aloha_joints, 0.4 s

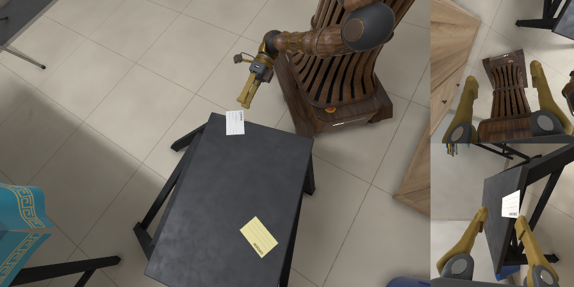R joints 66 -5 -25 118 40 94 -37, 264 -478 42, 70 -63 -33, -24 23 -94, 54. L joints 108 5 76 88 108 79 -100, 429 -47 285, 0 0 -100, 0 -100 0, 100. Torso joints 165. Camera 670 -559 698, -39 -6 -92, 18 97 -14
[1.881, 0.081, 1.327, 1.536, 1.878, 1.372, -1.753, 1.00, 1.149, -0.096, -0.428, 2.054, 0.698, 1.640, -0.642, 0.54, 0.165]

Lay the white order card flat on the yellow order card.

[1.881, 0.081, 1.327, 1.536, 1.878, 1.372, -1.752, 1.00, 0.988, -0.089, -0.374, 1.859, 0.883, 1.763, -0.700, 0.54, 0.165]
